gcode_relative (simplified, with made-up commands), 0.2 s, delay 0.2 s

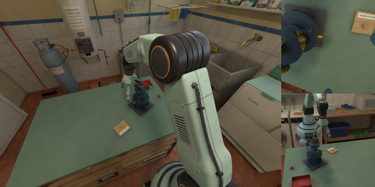R 545 65 1080, 0 -1 -100, -4 100 -1, 142, tips 0 -82 147, 71 40 147, -71 41 147. Base. Camera 44 182 1573, 66 -25 -71, -35 -94 0

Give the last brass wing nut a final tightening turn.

G91 G1 X2.8 Y2.4 Z-13.2
